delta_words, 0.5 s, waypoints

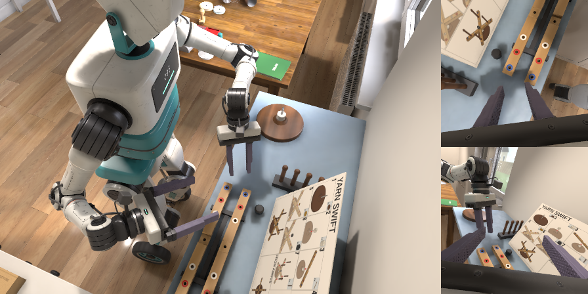R -44 761 378, 87 19 46, 49 -19 -85, 128. L 72 897 549, 7 93 -37, -98 0 -17, 47. Base. Camera 1810, 1 81 58, 100 -1 0

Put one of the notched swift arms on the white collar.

R left 1 near 1 L left 1 near 1 B512499405
